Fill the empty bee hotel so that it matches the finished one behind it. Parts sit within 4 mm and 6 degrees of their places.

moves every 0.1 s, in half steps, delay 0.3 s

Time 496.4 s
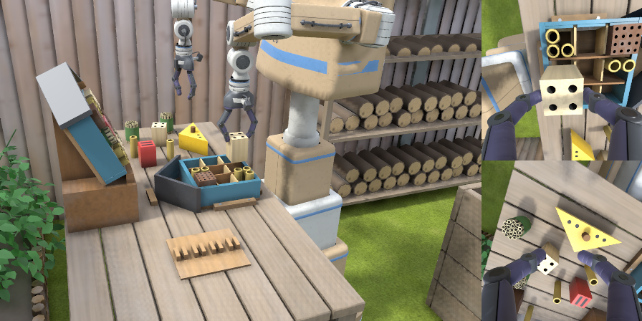C525 R454626658500600501571501429042t500471646i500529646e455532704 L504630572501600501406501465046t500533646i500470646e522536528

L508502496
L508522496497502501500
L505542498
L503540499499500502500
L502528501
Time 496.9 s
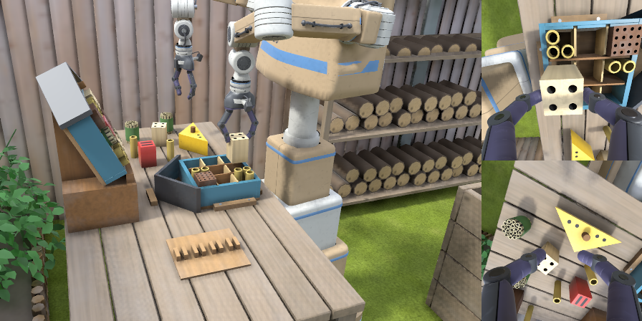C525 R454626658500600500571500429042t500471646i500529646e456532705 L504632571500600500406500466046t500533646i500470646e522537528

L504530499
L504540499
L504548499
L503548499
L503540499
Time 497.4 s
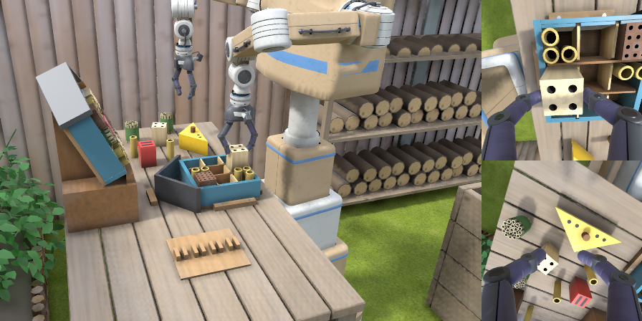C525 R454626658500600500571501429042t500471646i500529646e455532705 L504643571499600499406499466046t500533646i500470646e522545529

L504528499
L504514499
hold
hold
Lt500488497i500516496
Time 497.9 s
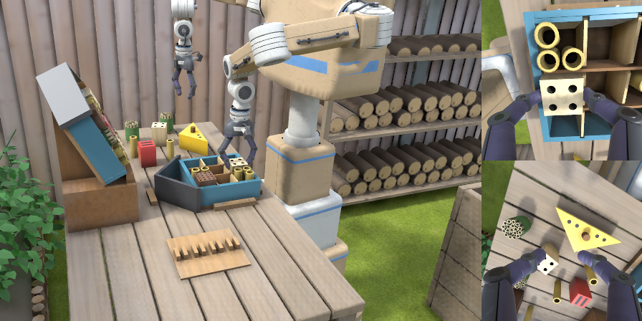C525 R454626658500600500571501429042t500471646i500529646e455532705 L504652571499600499406499466046t500533646i500470646e522552531

Lt500496499i500506499
L502498501500500500500t500501500i500499500
Lt500503500i500497500
Lt500505500i500495500
Lt500510500i500489500
Lt500507500i500488500
Lt500503500i500489500
Li500495500
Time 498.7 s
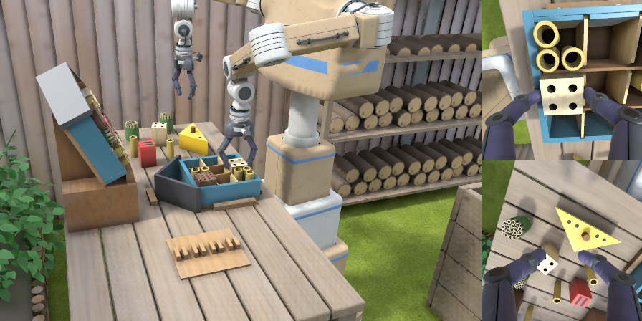C525 R454626658500600500571500429042t500471646i500529646e455532705 L504652571499600499406499466055t500537646i500466646e522552531

Li500501500
hold
Li500503500
L503492499
L503474499
L503454499
L504446499501500498500
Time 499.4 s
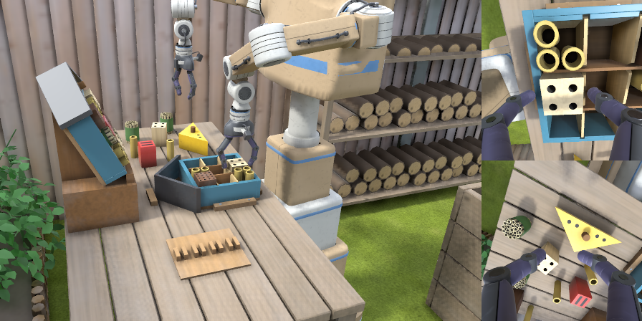C525 R454626658500600500571501429042t500471646i500529646e455532705 L504652571499600499406499466068t500542646i500457646e522552531

L504450499
L503468497
L503486499
hold
hold
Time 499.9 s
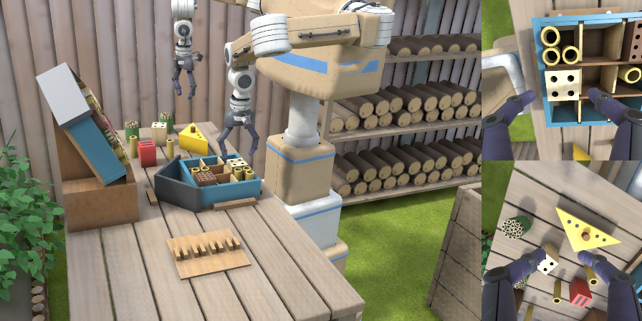C525 R454626658500600500571500429042t500471646i500529646e455532705 L504642571500600500406500466068t500542646i500458646e522545529

hold
hold
hold
L505498498502500501500
hold
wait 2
